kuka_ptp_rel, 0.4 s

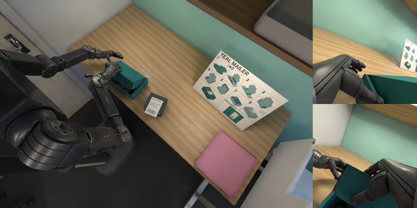R joints 17 12 -67 101 -29 -58 82, 434 96 952, 32 35 -88, 93 3 35, 54, tips 13 9 107, 18 73 108, 3 78 105, -10 78 103, -24 86 87. L joints 18 16 -4 45 105 -56 -34, 529 173 875, -1 -93 -37, -100 1 0, 77, tips 19 5 105, 18 -85 106, 4 -85 105, -11 -85 102, -23 -85 87. Torso joints 896. Base. Camera 212 -432 1736, 27 21 -94, 64 -77 1

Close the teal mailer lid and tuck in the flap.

R: PTP_REL {A1 0.56, A2 -0.42, A3 0.33, A4 -1.40, A5 2.51, A6 0.20, A7 -0.65}
R: GRIP(61.4)
R: SET_thumb({thumb_x -0.3, thumb_y -3.0, thumb_z -0.3})
R: SET_index({index_x 0.0, index_y 2.2, index_z -0.4})
R: SET_middle({middle_x 0.0, middle_y 1.2, middle_z 0.3})
R: SET_little({little_x 0.5, little_y -2.0, little_z 1.8})
L: PTP_REL {A1 0.05, A2 -0.01, A3 0.01, A4 -0.09, A5 0.01, A6 -0.03, A7 -0.05}
L: GRIP(72.8)
L: SET_thumb({thumb_x -0.9, thumb_y 0.4, thumb_z -0.4})
